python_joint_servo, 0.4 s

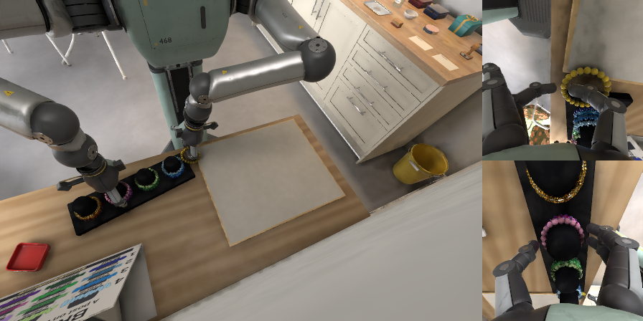R joints 121 59 -133 123 -69 5 -39, 420 -326 62, -2 -1 -100, -99 -15 3, 78, tips 0 -48 145, 23 46 147, 0 47 147, -23 85 142. L joints 90 8 -105 117 -62 -6 19, 322 -87 15, -9 -24 -97, 99 3 -10, 16, tips 0 18 129, 23 -97 134, 0 -16 130, -23 -99 132. Torso joints 738. Base. Camera 780 -141 713, -42 28 -86, 40 91 9
right.servo_j([2.111, 1.026, -2.329, 2.153, -1.210, 0.084, -0.682])
right.gripper.move(0.078)
right.move_thumb(0.000, -0.048, 0.145)
right.move_index(0.023, 0.046, 0.147)
right.move_middle(0.000, 0.047, 0.147)
right.move_ring(-0.023, 0.085, 0.142)
left.servo_j([1.567, 0.134, -1.827, 2.039, -1.084, -0.104, 0.335])
left.gripper.move(0.016)
left.move_thumb(0.000, 0.018, 0.129)
left.move_index(0.023, -0.097, 0.134)
left.move_middle(0.000, -0.016, 0.130)
left.move_ring(-0.023, -0.099, 0.132)
torso.move(0.738)
base.move(0.000, 0.000, 0.000)

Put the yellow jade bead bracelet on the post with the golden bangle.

right.servo_j([2.113, 1.026, -2.328, 2.156, -1.213, 0.085, -0.679])
right.gripper.move(0.080)
right.move_thumb(0.000, -0.049, 0.145)
right.move_index(0.023, 0.048, 0.147)
right.move_middle(0.000, 0.048, 0.147)
right.move_ring(-0.023, 0.102, 0.130)
left.servo_j([1.602, 0.159, -1.796, 2.066, -1.105, -0.063, 0.342])
left.move_thumb(0.000, 0.017, 0.129)
left.move_index(0.023, -0.103, 0.129)
left.move_ring(-0.023, -0.102, 0.130)
